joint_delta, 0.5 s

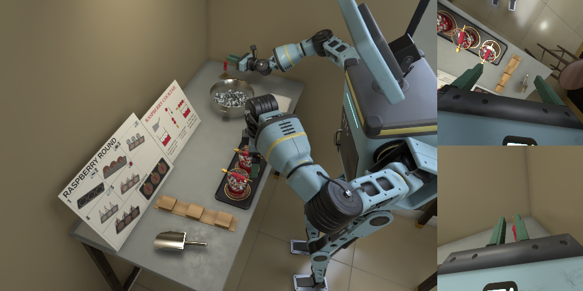R joints 63 77 -82 80 -34 -42 -48, 544 -695 1000, 84 -53 -9, -53 -85 0, 20. L joints 124 39 -92 102 109 -97 63, 439 177 1188, 0 0 -100, 1 100 0, 110. Torso joints 499. Base. Camera 514 847 1970, 4 -68 -74, -100 -7 1

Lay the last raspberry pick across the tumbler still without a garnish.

R495470503439471525531500 B500500500
